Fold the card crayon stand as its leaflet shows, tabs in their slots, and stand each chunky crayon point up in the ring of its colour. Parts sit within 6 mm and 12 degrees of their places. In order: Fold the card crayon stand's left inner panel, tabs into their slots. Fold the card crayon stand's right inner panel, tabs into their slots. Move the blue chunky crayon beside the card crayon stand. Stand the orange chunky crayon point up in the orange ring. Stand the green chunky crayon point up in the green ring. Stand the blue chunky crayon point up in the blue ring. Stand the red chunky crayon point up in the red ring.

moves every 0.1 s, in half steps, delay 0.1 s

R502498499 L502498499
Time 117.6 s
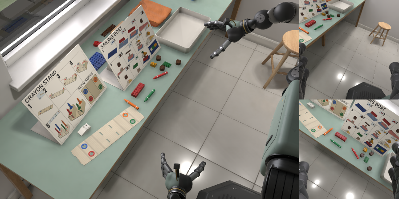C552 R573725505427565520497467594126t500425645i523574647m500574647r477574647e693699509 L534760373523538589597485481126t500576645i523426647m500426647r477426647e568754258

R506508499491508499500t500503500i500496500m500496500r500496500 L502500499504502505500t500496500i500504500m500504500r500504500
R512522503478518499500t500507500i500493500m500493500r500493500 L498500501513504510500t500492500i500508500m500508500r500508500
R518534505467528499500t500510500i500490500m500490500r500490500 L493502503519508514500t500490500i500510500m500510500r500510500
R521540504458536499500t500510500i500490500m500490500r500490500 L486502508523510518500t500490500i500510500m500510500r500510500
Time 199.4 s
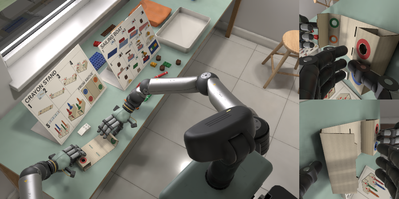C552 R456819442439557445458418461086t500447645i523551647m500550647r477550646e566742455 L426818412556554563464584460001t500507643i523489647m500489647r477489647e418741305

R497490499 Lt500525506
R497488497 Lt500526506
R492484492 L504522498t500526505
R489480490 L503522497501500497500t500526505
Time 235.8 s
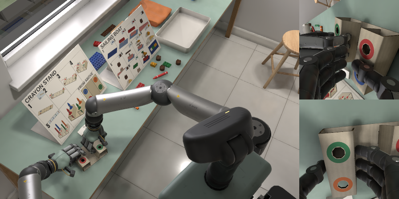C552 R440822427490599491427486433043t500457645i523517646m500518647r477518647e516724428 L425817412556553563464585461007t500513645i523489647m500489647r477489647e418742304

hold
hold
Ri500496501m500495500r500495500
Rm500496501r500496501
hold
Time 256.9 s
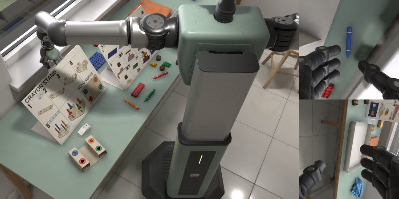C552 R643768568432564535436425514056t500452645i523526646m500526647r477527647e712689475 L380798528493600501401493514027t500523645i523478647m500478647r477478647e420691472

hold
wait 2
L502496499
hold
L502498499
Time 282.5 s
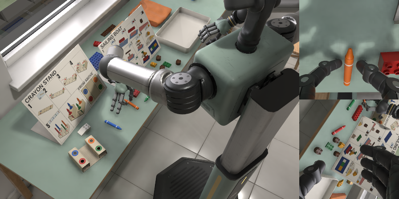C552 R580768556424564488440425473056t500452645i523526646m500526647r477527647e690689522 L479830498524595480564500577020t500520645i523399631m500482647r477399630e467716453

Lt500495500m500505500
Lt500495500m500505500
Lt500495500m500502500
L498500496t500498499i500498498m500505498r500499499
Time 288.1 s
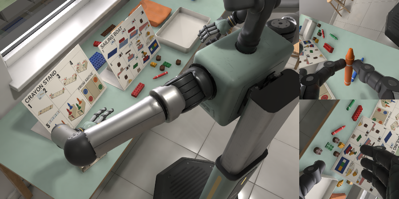C552 R580768556424564488440425473056t500452645i523526646m500526647r477527647e690689522 L458794433564551557507571430008t500514645i523423645m500488647r477422645e453696354

L459500485470464456500
L458502490471466454500
L454504494473466453500
L453508496475468452500
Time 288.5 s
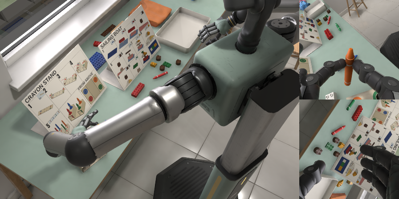C552 R580768556424564488440425473056t500452645i523526646m500526647r477527647e690689522 L448794430564544564547544423008t500514645i523423645m500488647r477422645e452700355

L454514498478472455500e492544536
L458520503481476460500
L467526503485482470500
L478528505490488478500
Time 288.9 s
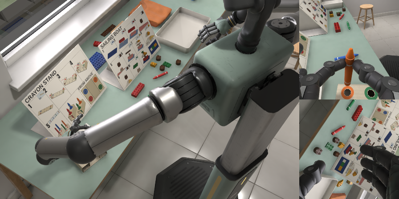C552 R579768556424564488440425473056t500452645i523526646m500526647r477527647e690689522 L438797430562534571572511431008t500514645i523423645m500488647r477422645e451709363

L488516503495494489500
hold
hold
hold
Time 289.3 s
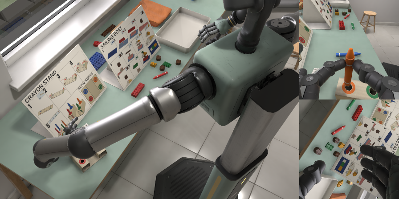C552 R579768556424564488440425473056t500452645i523526646m500526647r477527647e690689522 L434801431561531572576500435008t500514645i523423645m500488647r477422645e450715369

hold
L502500499
L501502497
L502504495502500499500
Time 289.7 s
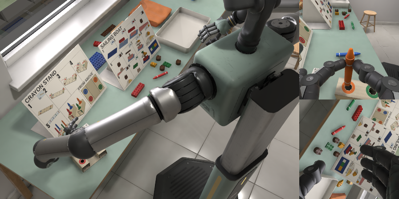C552 R580768556424564488440425473056t500452645i523526646m500526647r477527647e690689522 L434801431561531573576500435008t500514645i523423645m500488647r477422645e450715369

L503506492504498498500
L504508494
L503510497
L502510499
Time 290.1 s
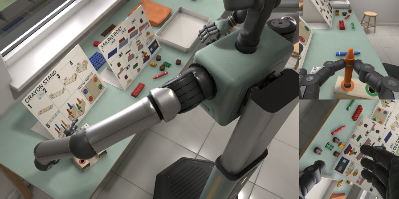C552 R579768556424564488440425473056t500452645i523526646m500526647r477527647e690689522 L435802430561530573577500436008t500514645i523423645m500488647r477422645e450716369

L502508499
L502506499
L502506499
L502508499
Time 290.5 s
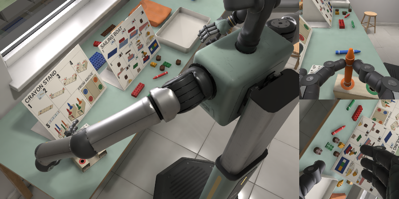C552 R579768556424564488440425473056t500452645i523526646m500526647r477527647e690689522 L435804430561530573577500436008t500514645i523423645m500488647r477422645e451718371

L502508499
L502508499
L499506498
L502504499
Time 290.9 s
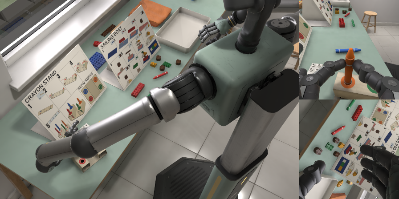C552 R579768556424564488440425473056t500452645i523526646m500526647r477527647e690689522 L435806430561530573577500436008t500514645i523423645m500488647r477422645e451720372

hold
hold
hold
L502516499
L502536499
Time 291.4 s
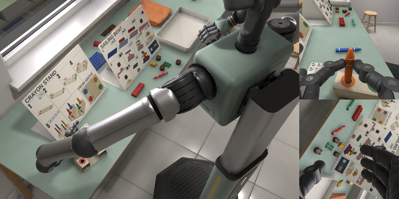C552 R579768556424564488440425473056t500452645i523526646m500526647r477527647e690689522 L435807430561530573577500436008t500514645i523423645m500488647r477422645e451721373

L503542501
L502534499
L502520499
L502506499500500500500
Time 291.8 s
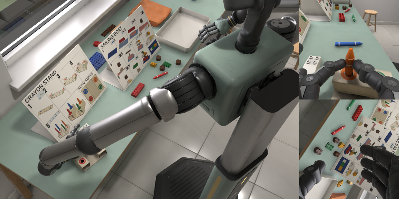C552 R579768556424564488440425473056t500452645i523526646m500526647r477527647e690689522 L435815430561529573577500436008t500514645i523423645m500488647r477422645e453728379

hold
hold
Lt500495498m500508497
Lt500498499m500503499
Lt500501500m500499500
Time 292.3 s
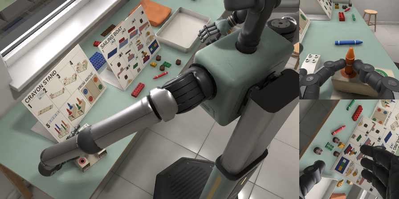C552 R580768556424564488440425473056t500452645i523526646m500526647r477527647e690689522 L435816430561529573577500436008t500514645i523423645m500488647r477422645e453729380

hold
Lt500501500m500499500
Lt500501500m500499500
Lt500503500m500497500
Lt500507500i500492496m500493500r500492496
Lt500506500i500486492r500486492
Lt500504500i500486492r500481488
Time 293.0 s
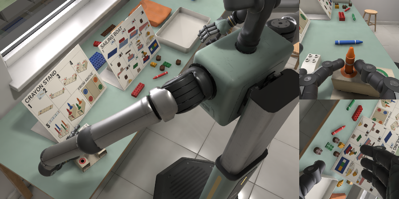C552 R580768556424564488440425473056t500452645i523526646m500526647r477527647e690689522 L435816430561529573577500436016t500518645i523421644m500484647r477421645e453729380

Li500487492r500485490
Li500490493r500489492
L500498496i500491494r500493495
L492494486i500493495
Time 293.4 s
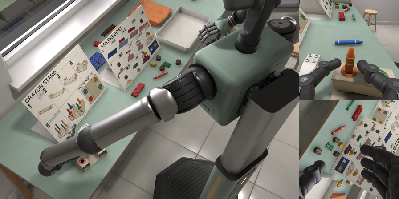C552 R580768556424564488440425473056t500452645i523526646m500526647r477527647e690689522 L435816430561529573577500436024t500522645i523405635m500480647r477402633e453729380

L483490477r500498498
L477480471
L474470465r500498498
L474464465i500498498r500496497
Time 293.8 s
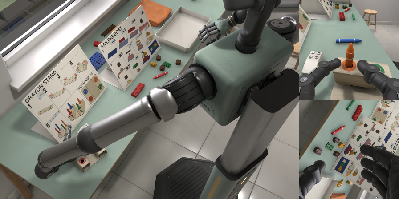C552 R580768556424564488440425473056t500452645i523526646m500526647r477527647e690689522 L431814426561529573577500436025t500522645i523399630m500480647r477400631e453729381

L480464474i500498498
L491476484r500498498
L499490494
hold
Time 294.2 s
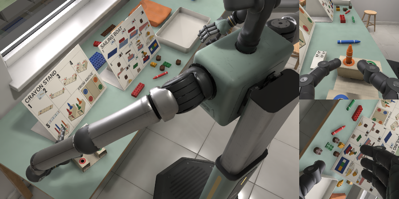C552 R579768556424564488440425473056t500452645i523526646m500526647r477527647e690689522 L427808420561530573577500436025t500522645i523399631m500479647r477397629e451725378

hold
hold
L523482499506510508500
L548468499514520518500
L567468499521528528500
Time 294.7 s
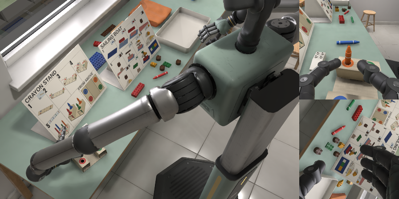C552 R579768556424564488440425473056t500452645i523526646m500526647r477527647e690689522 L428806420563529572575503434025t500522645i523399631m500479647r477397629e451722376

L581478506526536535500
L584484514527540538500
L583488521530542539500
L581492526531542541500
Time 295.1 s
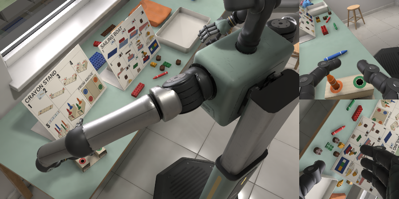C552 R580768556424564488440425473056t500452645i523526646m500526647r477527647e690689522 L445801422572534561552532421025t500522645i523399631m500479647r477397629e448707367

L576496530531540541500
L573496534530540539500
L570498537527542538500m500501500e498486505
L567498543528542540500e497494503
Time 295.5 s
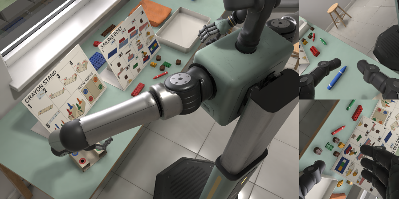C552 R579768556424564488440425473056t500452645i523526646m500526647r477527647e690689522 L461801428577544547514561422025t500522645i523399631m500479647r477397629e446699367

L564500547530542539500
L561500554530542539500
L559502555528540540500
L555504561530540539500
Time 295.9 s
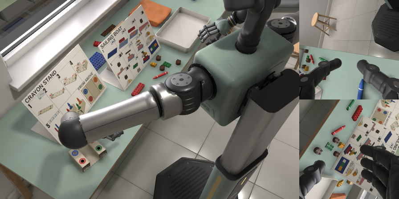C552 R580768556424564488440425473056t500452645i523526646m500526647r477527647e690689522 L475801438575557534471574440024t500522645i523399631m500480647r477397629e446697369

L554504564530542539500
L551506567530540539500
L548506571531540541500
L543508575531540541500e486500569
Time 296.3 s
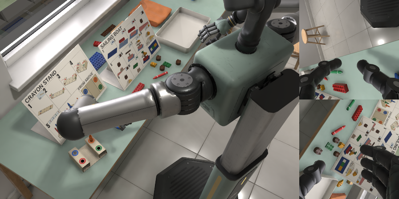C552 R580768556424564488440425473056t500452645i523526646m500526647r477527647e690689522 L487803452565571527435570471024t500522645i523399631m500480647r477397629e443697377

L540510578530540539500e487500582
L538512584530540539500
L535514587528540540500
L531514593531540541500
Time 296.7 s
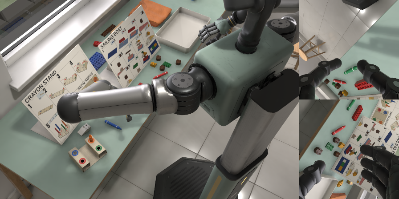C552 R580768556424564488440425473056t500452645i523526646m500526647r477527647e690690522 L495806469550582527414550509024t500522645i523399631m500480647r477397629e441698394

L528518595530538539500
L522520591528536536500
L514522583524532531500e521512589
L506524565517524525500
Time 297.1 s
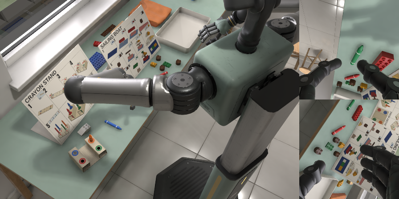C552 R580768556424564488440425473056t500452645i523526646m500526647r477527647e690689522 L501810490534588533412518544024t500522645i523399631m500480647r477397629e443702415

L503522547514516518500
L501514523
hold
hold
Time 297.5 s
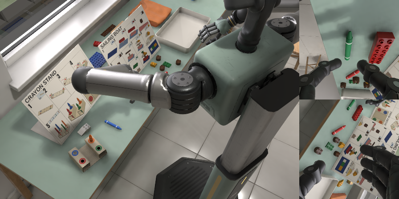C552 R580769556424564488440425473056t500452645i523526646m500526647r477527647e690689522 L502815502527588538417502556024t500522645i523399631m500480647r477397629e446704426

L500498496500500500500
L501502497
L505516502500502500500
L509530507
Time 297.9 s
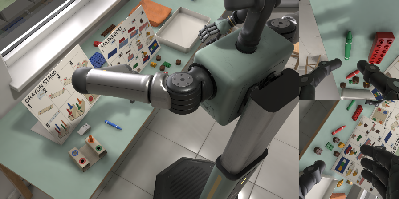C552 R580768556424564488440425473056t500452645i523526646m500526647r477527647e690689522 L502815501527588538417502556024t500522645i523399631m500480647r477397629e447704426

L512542508500502500500
L511548506
L505542502
L501532497
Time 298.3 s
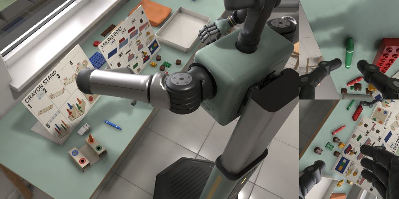C552 R580768556424564488440425473056t500452645i523526646m500526647r477527647e690689522 L505824503528589537418502557024t500522645i523399631m500480647r477397629e450710430

L500518496
hold
L499500498
hold
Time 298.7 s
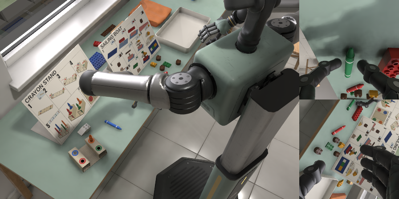C552 R580768556424564488440425473056t500452645i523526646m500526647r477527647e690689522 L505829503528589537418502557024t500522645i523399631m500480647r477397629e451714430

hold
L499502498
L499508498
L501510497
L501510497
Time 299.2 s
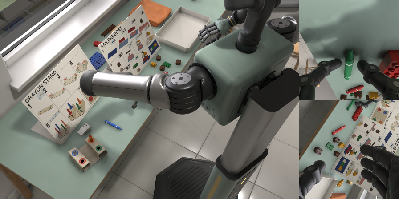C552 R580768556424564488440425473056t500452645i523526646m500526647r477527647e690689522 L505830504528589537418502557024t500522645i523399631m500480647r477397629e451714431

L499498498
hold
L499498498
hold
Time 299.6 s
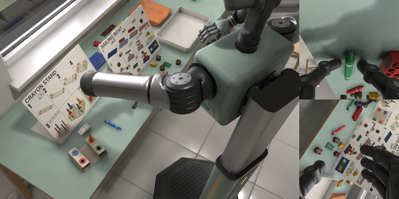C552 R580768556424564488440425473056t500452645i523526646m500526647r477527647e690689522 L505830504528589537418502557024t500522645i523399631m500480647r477397629e452715431

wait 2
Li500498498m500501500
Lt500496500m500505500
Lm500506500
Lt500496500m500506500
Lt500496500m500506499
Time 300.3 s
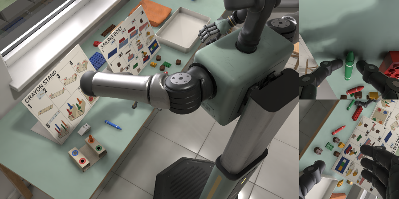C552 R580768556424564488440425473056t500452645i523526646m500526647r477527647e690689522 L505830503528589537418502557018t500520645i523400631m500484647r477397629e451715431

Lt500496501m500506500
Lt500496500m500505500
Lt500499500m500501500
L499500498t500497498i500499499m500506497r500502502
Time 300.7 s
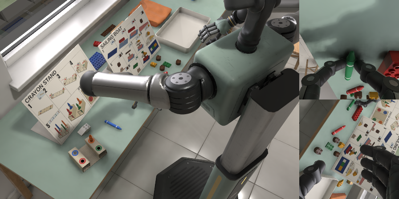C552 R580768556424564488440425473056t500452645i523526646m500526647r477527647e690689522 L505830504528589537418502557010t500516645i523400631m500489647r477397629e451715431

L499502498t500494497i500503502m500510495r500506505
Li500506505
Lt500493498i500507505m500510496r500506505
L498502496i500505503r500506505
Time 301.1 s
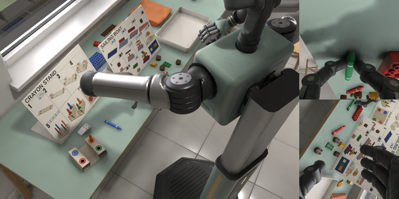C552 R580768556424564488440425473056t500452645i523526646m500526647r477527647e690689522 L505830504528589537418502557008t500516644i523405635m500490646r477402633e452715431

Li500504503r500506505
Lt500494498i500506504r500507505
hold
Li500502501
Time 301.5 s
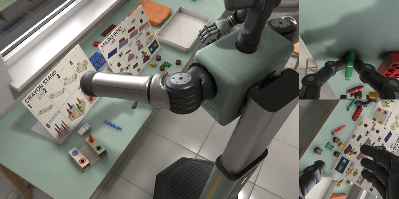C552 R580768556424564488440425473056t500452645i523526646m500526647r477527647e690689522 L505830504528588537418502557008t500515645i523410639m500490646r477408638e452715431

Li500501501r500503502
Li500502501r500503502
hold
Li500499499r500501500
L500500496i500501500
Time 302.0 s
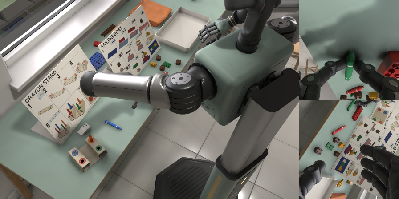C552 R580768556424564488440425473056t500452645i523526646m500526647r477527647e690689522 L505830504528588537418502557008t500515645i523416643m500490646r477414642e452715431

L497488493499496498500
L493468488499490492500i500503502r500503502
L487452480496480485500i500504502r500505503
L480450469492468477500
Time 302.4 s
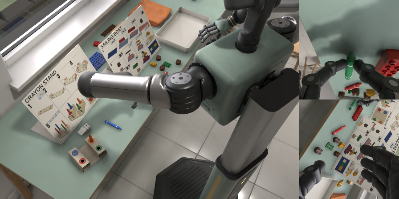C552 R580768556424564488440425473056t500452645i523526646m500526647r477527647e690689522 L504826502529588538415506552008t500515645i523416643m500490646r477415642e450713428

L474454461492460471500i500501500r500501500
L470454456489454465500i500501500r500501500
L469458453489452464500i500502501
L466462451489452464500i500503501r500503501e486482417
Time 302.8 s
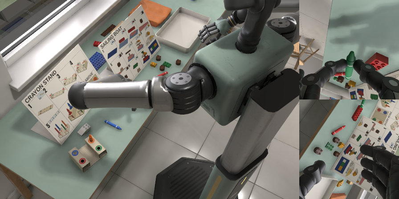C552 R580768556424564488440425473056t500452645i523526646m500526647r477527647e690689522 L498816494536584542407529522008t500515645i523420644m500490646r477419644e444710413

L466466451489452464500
L466466451489452464500
L467468449488452462500
L465470450488452462500
